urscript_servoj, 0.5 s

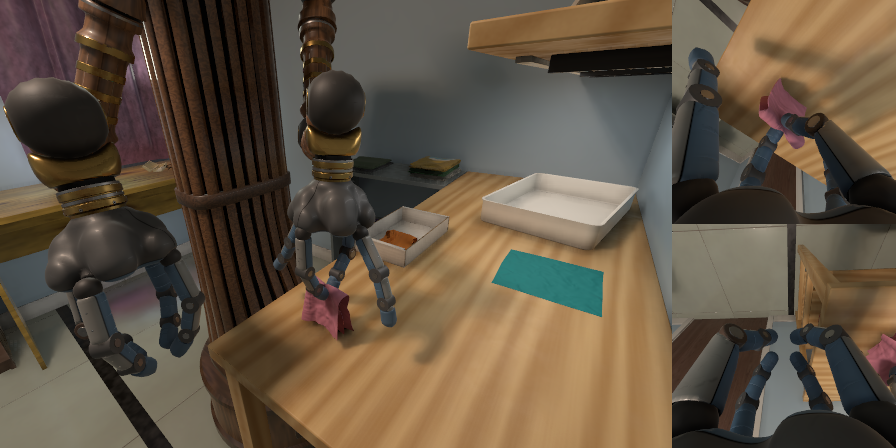R joints -47 -27 67 124 28 -95 -53, 451 -476 889, 26 0 -97, 67 72 18, 33, tips 0 -26 179, 25 0 179, 0 26 179, -26 0 179. L joints -54 25 13 85 0 -104 -47, 526 -238 882, 0 -12 -99, -1 99 -12, 0, tips 0 8 179, 123 0 175, 0 -12 178, -116 0 177. Torso joints 482. Base. Camera 825 -540 1178, -62 68 -40, 75 66 -4
servoj([-0.8214, -0.4675, 1.1632, 2.1637, 0.4883, -1.6634, -0.9241]) # right
rq_move(212) # right
set_thumb([0.000, -0.026, 0.179]) # right
set_index([0.025, 0.000, 0.179]) # right
set_middle([0.000, 0.026, 0.179]) # right
set_ring([-0.026, 0.000, 0.179]) # right
servoj([-0.9440, 0.4325, 0.2244, 1.4764, -0.0033, -1.8135, -0.8235]) # left
rq_move(255) # left
set_thumb([0.000, 0.008, 0.179]) # left
set_index([0.123, 0.000, 0.175]) # left
set_middle([0.000, -0.012, 0.178]) # left
set_ring([-0.116, 0.000, 0.177]) # left
set_torso([0.482])
set_base([0.000, 0.000, 0.0000])

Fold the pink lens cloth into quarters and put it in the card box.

servoj([-0.8209, -0.4679, 1.1621, 2.1641, 0.4873, -1.6628, -0.9236]) # right
set_ring([-0.026, 0.000, 0.180]) # right
servoj([-0.9237, 0.3566, 0.2603, 1.6042, 0.0924, -1.8049, -0.8563]) # left
set_thumb([0.000, -0.005, 0.171]) # left
set_index([0.129, 0.000, 0.171]) # left
set_middle([0.000, 0.005, 0.168]) # left
set_base([0.000, 0.000, -0.0002])
